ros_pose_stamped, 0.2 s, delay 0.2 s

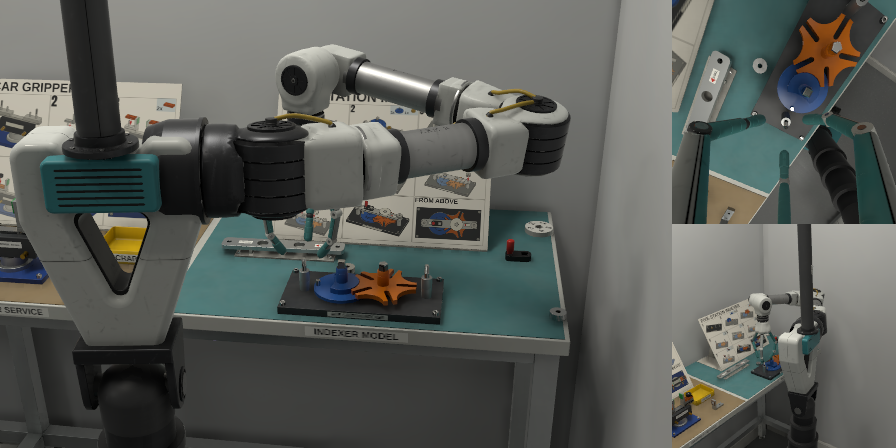R 327 -231 97, -3 5 -100, -99 17 3, 61, tips 0 -37 200, 32 19 199, -32 19 200. Base. Camera -999 -286 766, 90 0 -43, -1 -100 -2
pose: {position: {x: 0.3275, y: -0.2306, z: 0.0972}, orientation: {x: -0.645, y: 0.764, z: 0.026, w: 0.005}}
gripper: {position: 0.0614}
thumb: {thumb_x: 0.0000, thumb_y: -0.0370, thumb_z: 0.1995}
index: {index_x: 0.0322, index_y: 0.0186, index_z: 0.1994}
middle: {middle_x: -0.0318, middle_y: 0.0189, middle_z: 0.1998}
base: {forward: 0.0000, left: 0.0000, turn_left: 0.000}

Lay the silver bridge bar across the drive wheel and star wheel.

pose: {position: {x: 0.4101, y: -0.2054, z: 0.0872}, orientation: {x: -0.649, y: 0.761, z: 0.011, w: 0.001}}
gripper: {position: 0.0621}
thumb: {thumb_x: 0.0000, thumb_y: -0.0373, thumb_z: 0.1995}
index: {index_x: 0.0322, index_y: 0.0183, index_z: 0.1994}
middle: {middle_x: -0.0320, middle_y: 0.0191, middle_z: 0.1997}
base: {forward: -0.0002, left: 0.0000, turn_left: 0.000}
